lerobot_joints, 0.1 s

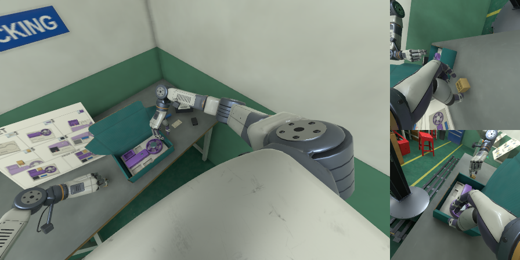R joints 48 27 -54 64 92 -90 -68, 508 -139 901, -30 -5 -95, -17 99 0, 20, tips 15 29 124, 24 64 126, 7 65 126, -10 40 66, -22 39 59. L joints 28 51 -51 86 101 -54 -115, 494 234 843, 41 -16 -90, 37 93 0, 30, tips 15 -16 124, 15 -78 125, 6 -44 74, -10 -40 66, -22 -39 60. Torso joints 819. Base. Camera 107 -42 1518, 45 -33 -83, -60 -80 0
{"right_j1.pos": 48.0, "right_j2.pos": 26.5, "right_j3.pos": -53.8, "right_j4.pos": 64.4, "right_j5.pos": 91.6, "right_j6.pos": -89.5, "right_j7.pos": -68.4, "right_grip.pos": 21, "right_thumb_x.pos": 15.3, "right_thumb_y.pos": 29.3, "right_thumb_z.pos": 124.4, "right_index_x.pos": 23.6, "right_index_y.pos": 64.3, "right_index_z.pos": 125.6, "right_middle_x.pos": 6.7, "right_middle_y.pos": 64.7, "right_middle_z.pos": 125.5, "right_ring_x.pos": -9.8, "right_ring_y.pos": 40.1, "right_ring_z.pos": 66.2, "right_little_x.pos": -21.7, "right_little_y.pos": 39.4, "right_little_z.pos": 59.3, "left_j1.pos": 28.0, "left_j2.pos": 51.1, "left_j3.pos": -51.4, "left_j4.pos": 85.7, "left_j5.pos": 101.0, "left_j6.pos": -53.8, "left_j7.pos": -114.9, "left_grip.pos": 32, "left_thumb_x.pos": 15.2, "left_thumb_y.pos": -15.6, "left_thumb_z.pos": 124.1, "left_index_x.pos": 15.4, "left_index_y.pos": -78.4, "left_index_z.pos": 125.2, "left_middle_x.pos": 6.3, "left_middle_y.pos": -43.6, "left_middle_z.pos": 74.1, "left_ring_x.pos": -9.8, "left_ring_y.pos": -40.3, "left_ring_z.pos": 66.0, "left_little_x.pos": -21.6, "left_little_y.pos": -39.3, "left_little_z.pos": 59.6, "t1.pos": 819.0, "forward.pos": 0.0, "left.pos": 0.0, "turn_left.pos": 0.0}

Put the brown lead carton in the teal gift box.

{"right_j1.pos": 48.0, "right_j2.pos": 26.5, "right_j3.pos": -53.8, "right_j4.pos": 64.4, "right_j5.pos": 91.6, "right_j6.pos": -89.5, "right_j7.pos": -68.4, "right_grip.pos": 21, "right_thumb_x.pos": 15.7, "right_thumb_y.pos": 29.0, "right_thumb_z.pos": 124.3, "right_index_x.pos": 23.6, "right_index_y.pos": 64.2, "right_index_z.pos": 125.6, "right_middle_x.pos": 6.7, "right_middle_y.pos": 64.7, "right_middle_z.pos": 125.6, "right_ring_x.pos": -9.8, "right_ring_y.pos": 40.1, "right_ring_z.pos": 66.3, "right_little_x.pos": -21.3, "right_little_y.pos": 39.4, "right_little_z.pos": 58.7, "left_j1.pos": 27.9, "left_j2.pos": 49.1, "left_j3.pos": -51.5, "left_j4.pos": 82.8, "left_j5.pos": 100.8, "left_j6.pos": -53.6, "left_j7.pos": -116.7, "left_grip.pos": 31, "left_thumb_x.pos": 15.3, "left_thumb_y.pos": -15.5, "left_thumb_z.pos": 124.1, "left_index_x.pos": 15.6, "left_index_y.pos": -78.0, "left_index_z.pos": 124.9, "left_middle_x.pos": 6.4, "left_middle_y.pos": -43.6, "left_middle_z.pos": 74.2, "left_ring_x.pos": -9.8, "left_ring_y.pos": -40.2, "left_ring_z.pos": 66.1, "left_little_x.pos": -21.4, "left_little_y.pos": -39.3, "left_little_z.pos": 59.7, "t1.pos": 819.0, "forward.pos": 0.0, "left.pos": 0.1, "turn_left.pos": 0.0}
